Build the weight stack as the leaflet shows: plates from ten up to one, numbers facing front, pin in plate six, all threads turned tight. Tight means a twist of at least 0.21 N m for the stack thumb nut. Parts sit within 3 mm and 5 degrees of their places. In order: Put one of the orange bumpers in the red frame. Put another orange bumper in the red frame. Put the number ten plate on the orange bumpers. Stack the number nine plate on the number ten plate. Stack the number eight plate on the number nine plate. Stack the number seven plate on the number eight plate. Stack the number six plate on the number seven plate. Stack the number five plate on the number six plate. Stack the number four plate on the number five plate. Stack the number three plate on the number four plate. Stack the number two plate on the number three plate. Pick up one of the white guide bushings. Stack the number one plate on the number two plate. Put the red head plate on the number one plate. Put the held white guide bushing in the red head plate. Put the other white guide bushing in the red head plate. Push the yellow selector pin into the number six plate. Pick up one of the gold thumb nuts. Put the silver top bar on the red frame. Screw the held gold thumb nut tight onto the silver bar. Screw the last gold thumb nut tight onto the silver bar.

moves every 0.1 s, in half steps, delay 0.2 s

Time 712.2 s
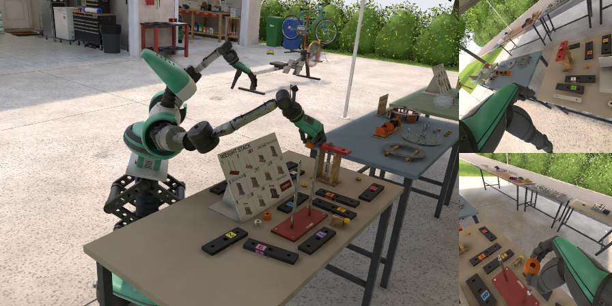C521 R580630617513590542595500470028t516525624i524568625m507568625r490543556l478542551e480632617 L523624794500600500400499490096t515512623i521394624m504394625r487393622l472396602e450622843

hold
R502514496
R501528486
R503536480
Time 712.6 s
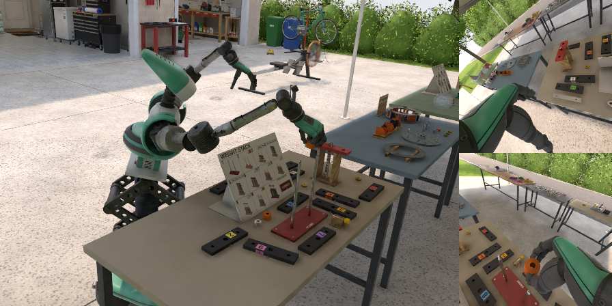C521 R581630617513590541596500471028t516525624i524568625m507568625r490543556l478542551e480632616 L523624794499600499401499490096t515512623i521394624m504394625r487393622l472396602e449622843

R503534484
R503522490
hold
hold
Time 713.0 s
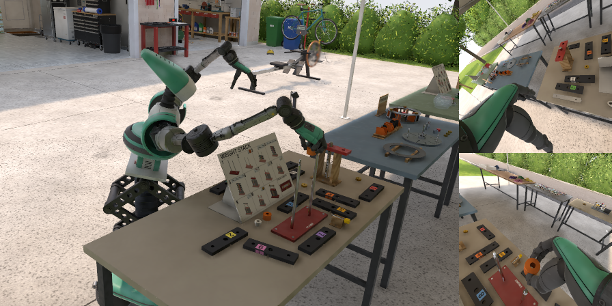C521 R581637613513590542596500470028t516525624i524568625m507568625r490543556l478542551e479635614 L523624793499600499401499490096t515512623i521394624m504394625r487393622l472396602e449622843

hold
hold
hold
hold
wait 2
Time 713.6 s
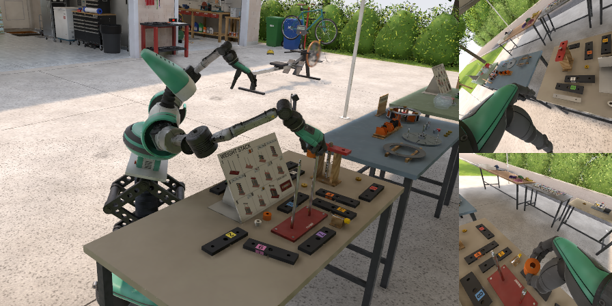C521 R581637613513590542596500470028t516525624i524568625m507568625r490543556l478542551e479635614 L523624794499600499401499490096t515512623i521394624m504394625r487393622l472396602e449622843

R492502503
R479508507498500500500
R467516508
R459518509496500500500
R463516509
R471512508498500500500
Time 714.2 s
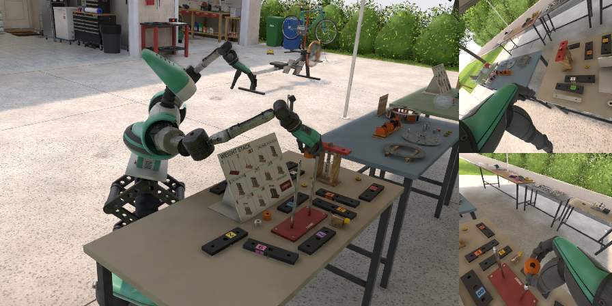C521 R578639614513591541595500470028t516525624i524568625m507568625r490543556l478542551e475638611 L523624794499600499401499490096t515512623i521394624m504394625r487393622l472396602e449622843

R486506505
R494502502
hold
hold
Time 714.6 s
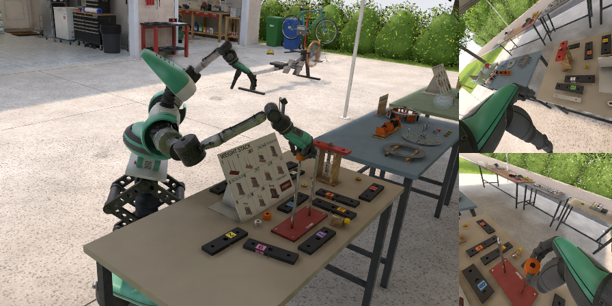C521 R572642616513591539595499470028t516525624i524568625m507568625r490543556l478542551e469641606 L523624794499600499401499490096t515512623i521394624m504394625r487393622l472396602e449622843

hold
hold
R500498500
R500496498
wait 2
